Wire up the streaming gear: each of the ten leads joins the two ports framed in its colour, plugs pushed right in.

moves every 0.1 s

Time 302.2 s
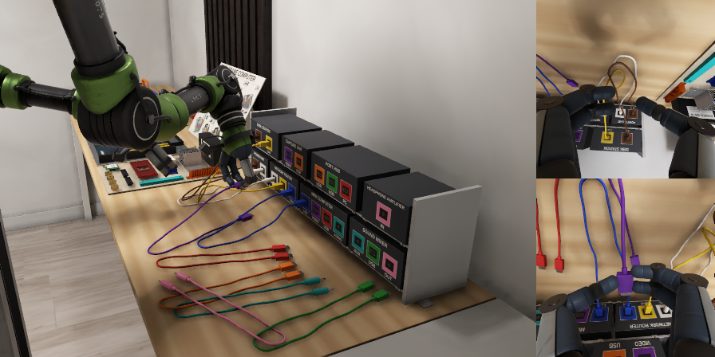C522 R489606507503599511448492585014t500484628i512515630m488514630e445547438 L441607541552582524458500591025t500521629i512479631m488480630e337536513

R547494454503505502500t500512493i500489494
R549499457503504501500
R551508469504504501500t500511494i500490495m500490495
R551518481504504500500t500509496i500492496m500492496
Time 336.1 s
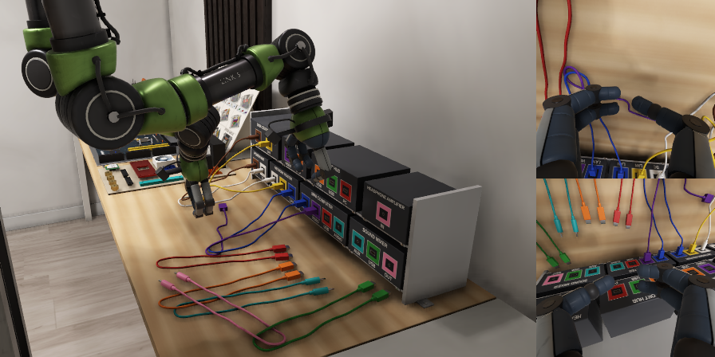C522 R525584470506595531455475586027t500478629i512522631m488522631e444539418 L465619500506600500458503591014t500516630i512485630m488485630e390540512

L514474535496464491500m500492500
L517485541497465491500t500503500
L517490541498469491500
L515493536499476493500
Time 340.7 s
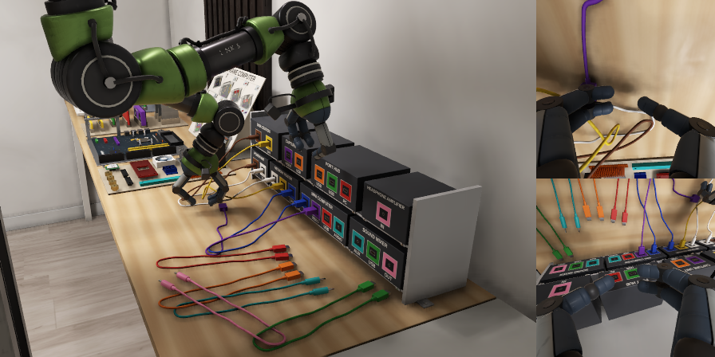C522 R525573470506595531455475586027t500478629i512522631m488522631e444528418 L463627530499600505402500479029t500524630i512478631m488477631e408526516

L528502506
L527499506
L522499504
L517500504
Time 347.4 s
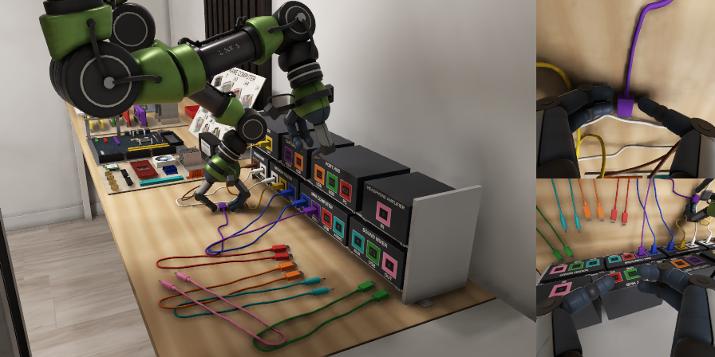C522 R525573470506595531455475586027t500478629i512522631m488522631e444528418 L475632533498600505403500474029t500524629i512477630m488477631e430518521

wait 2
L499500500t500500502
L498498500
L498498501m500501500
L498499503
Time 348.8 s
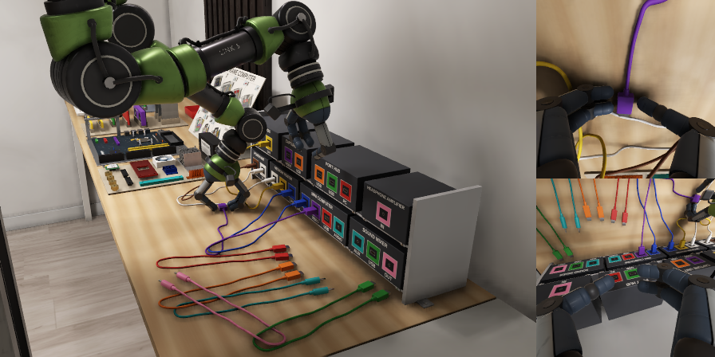C522 R525573470506595531455475586027t500478629i512522631m488522631e444528418 L475632533498600505403499474028t500523629i512477630m488478631e430519521

hold
L499501500t500496500i500505500m500505500
Lt500495500i500505500m500505500
L500500501i500505500m500505500
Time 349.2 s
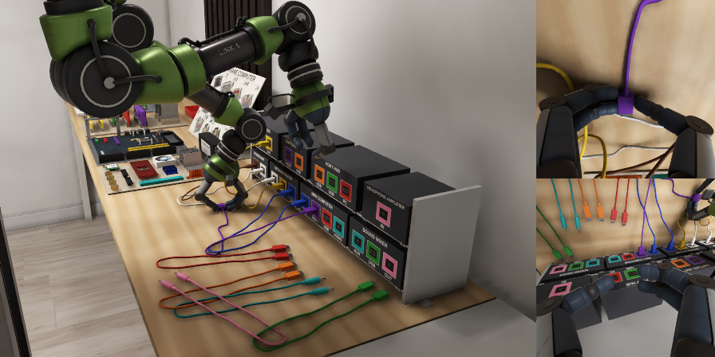C522 R525573470506595531455475586027t500478629i512522631m488522631e444528418 L474632533498600505403499474019t500519629i512483630m488483631e429519521

Lt500498501i500505500m500505500
L500500500t500498499i500502499m500503499
L499501500t500491495i500506496m500507496
Lt500486492i500510495m500511494
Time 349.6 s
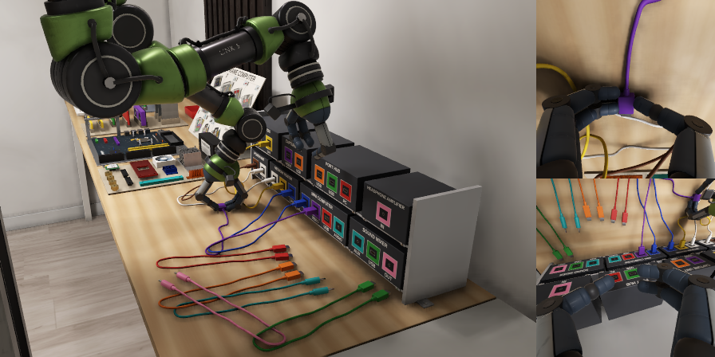C522 R525573470506595531455475586027t500478629i512522631m488522631e444528418 L475632533498600505403500474015t500518629i512485631m488486631e429519521

Lt500485491i500511494
Lt500486492m500511494
hold
L499501500
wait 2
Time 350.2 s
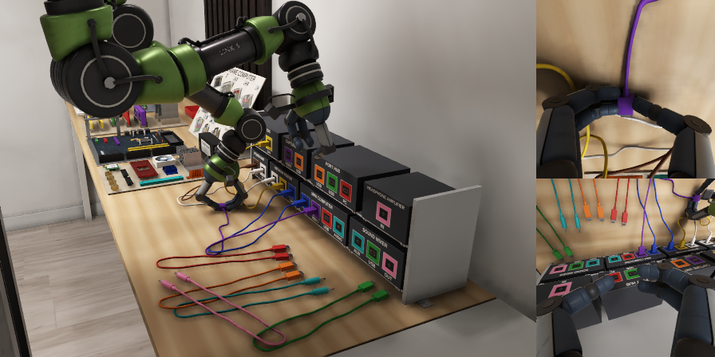C522 R525573470506595531455475586027t500478629i512522631m488522631e444528418 L475632533499600505403500474013t500516627i512485630m488486630e429519521

hold
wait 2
L499493499
L499486497500501500500
L499476489500506500500
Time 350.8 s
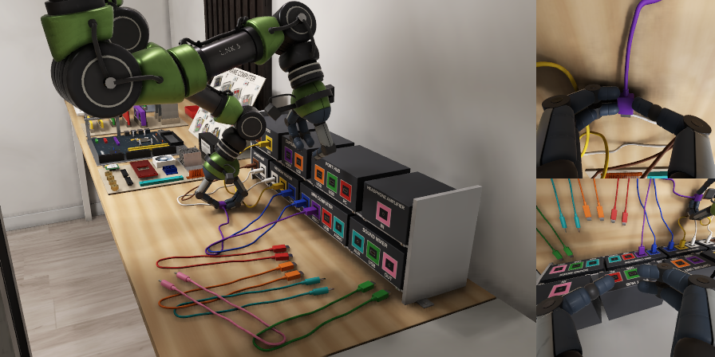C522 R525573470506595531455475586027t500478629i512522631m488522631e444528418 L475629533499600505403500475013t500516627i512485630m488486631e426520520

L499469479500513499500
L501463473500523499500
L505459471501531498500
L508458476501537495500
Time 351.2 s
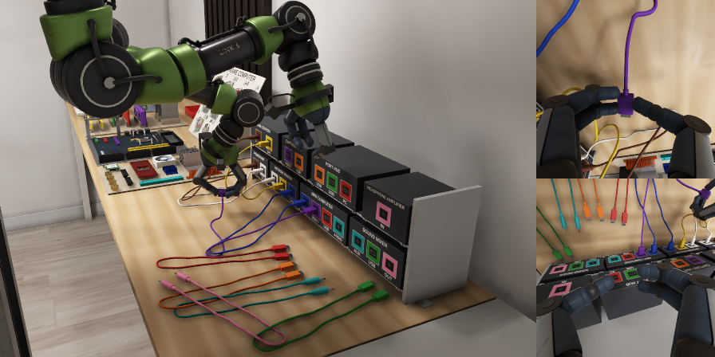C522 R525573470506595531455475586027t500478629i512522631m488522631e444528418 L476619526501600506400501497013t500516627i512485630m488486631e415525515

L510460482501540492500
L512461488501541492500
L515462491501542495500
L521463495501541500500
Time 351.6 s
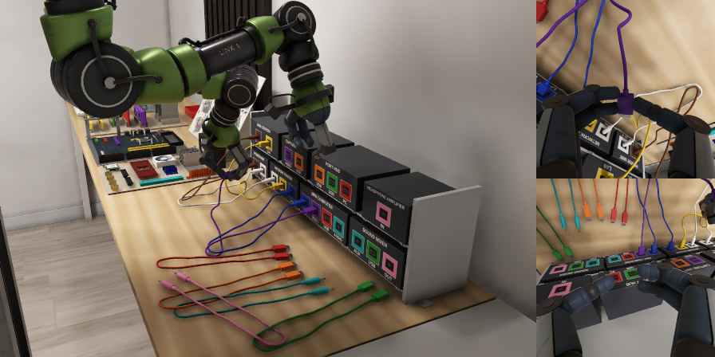C522 R525573470506595531455475586027t500478629i512522631m488522631e444528418 L481604520512599503413509549013t500516627i512485630m488486631e405527512

L528466499502541504500
L536473506502540504500
L541481512501539502500
L542490516500535500500
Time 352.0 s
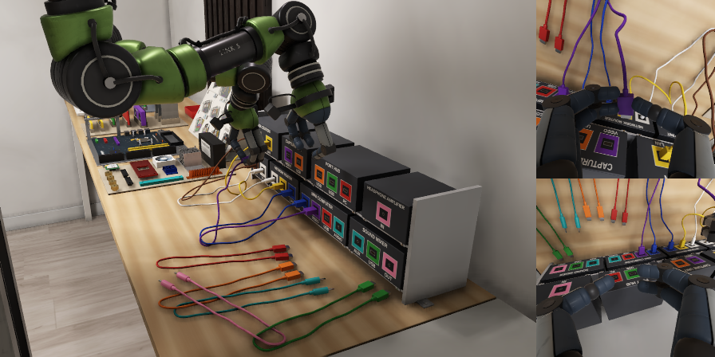C522 R525573470506595531455475586027t500478629i512522631m488522631e444528418 L493595522509600499445506583013t500515627i512485631m488486631e412526511

L540496517499529499500
L534502515500520499500
L527505512500511499500
L516505508
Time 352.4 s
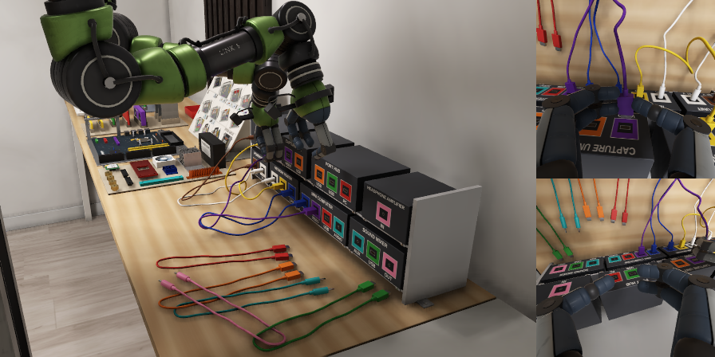C522 R525573470506595531455475586027t500478629i512522631m488522631e444528418 L504596527509600496464506593013t500515627i512485631m488486631e420523512

hold
L501500501t500491496i500509496m500509496
Lt500492497i500508496m500508496
hold
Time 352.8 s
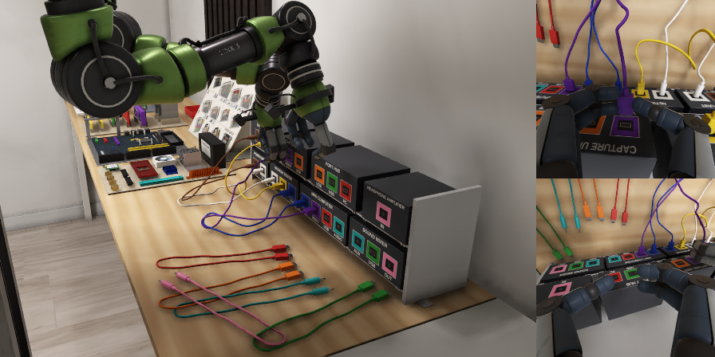C522 R525573470506595531455475586027t500478629i512522631m488522631e444528418 L506596528509600496465507594014t500516628i512485631m488485631e422522512

hold
hold
L502499501497502501500
L504499502495503501500
L506498504494503502500
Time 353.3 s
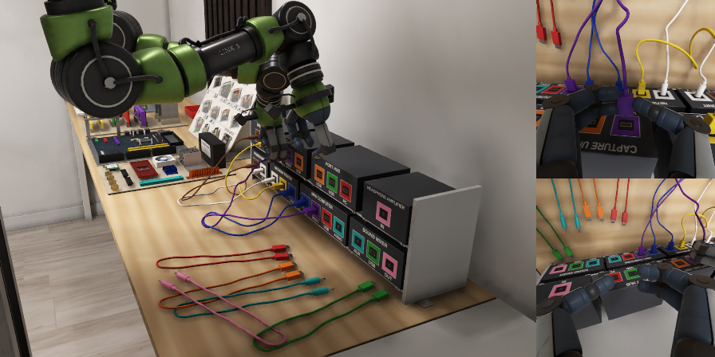C522 R525573470506595531455475586027t500478629i512522631m488522631e444528418 L507596528509599495466508594014t500516628i512485631m488485631e423522513

L506498504494503501500
L506498503496502501500
L505499503
L505499502
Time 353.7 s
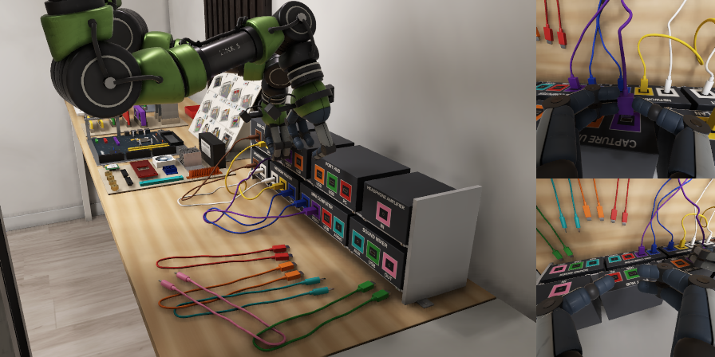C522 R525573470506595531455475586027t500478629i512522631m488522631e444528418 L509596529507599488469513594014t500516628i512485631m488485631e426521514

L504499502
L504500502
L504499503
L505499503t500491495m500509495
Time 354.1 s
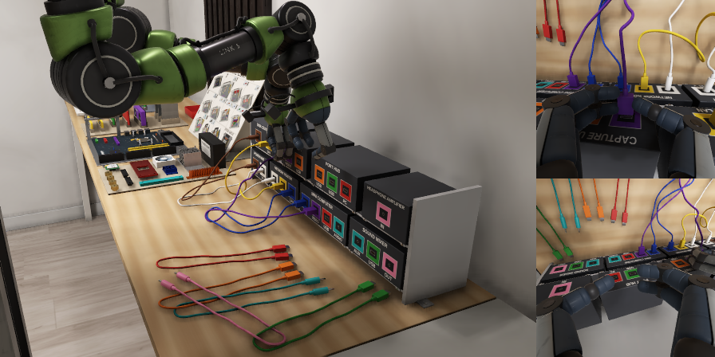C522 R525573470506595531455475586027t500478629i512522631m488522631e444528418 L511596530507599488469513594014t500516628i512484631m488485631e428520514

L506499503t500489494i500510495m500510495
Lt500488493i500511494m500511494
Lt500488493i500512494m500512493
hold
